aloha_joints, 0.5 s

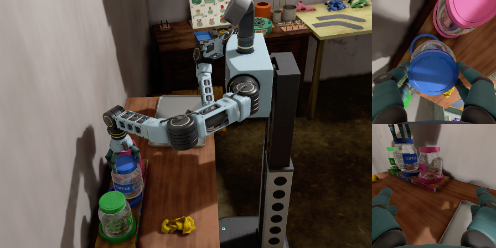R joints 48 46 -124 111 -72 -62 -144, 375 -65 94, 80 57 -18, 58 -82 0, 112, tips 19 -81 121, 19 81 121, -19 80 122, -19 -82 121. L joints 89 44 -98 83 -89 82 -104, 539 243 212, -1 0 -100, -79 -61 1, 82, tips 19 48 131, 19 -50 132, -19 -52 131, -19 48 132. Torso joints 875. Base. Camera 204 1459 1272, 6 -81 -59, -100 -3 -6
[1.556, 0.776, -1.704, 1.445, -1.554, 1.433, -1.815, 0.74, 0.019, 0.048, 0.131, 0.019, -0.050, 0.132, -0.019, -0.052, 0.131, -0.019, 0.048, 0.132, 0.846, 0.810, -2.163, 1.937, -1.264, -1.085, -2.508, 1.00, 0.019, -0.081, 0.121, 0.019, 0.081, 0.121, -0.019, 0.080, 0.122, -0.019, -0.082, 0.121, 0.875, 0.000, 0.000, 0.000]

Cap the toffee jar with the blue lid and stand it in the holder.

[1.498, 0.694, -1.720, 1.257, -1.570, 1.365, -1.786, 0.60, 0.018, 0.013, 0.126, 0.025, 0.005, 0.119, -0.013, 0.004, 0.119, -0.013, -0.003, 0.119, 0.843, 0.807, -2.164, 1.931, -1.268, -1.087, -2.504, 1.00, 0.019, -0.081, 0.121, 0.019, 0.081, 0.121, -0.019, 0.082, 0.122, -0.019, -0.081, 0.121, 0.877, 0.000, 0.000, 0.000]
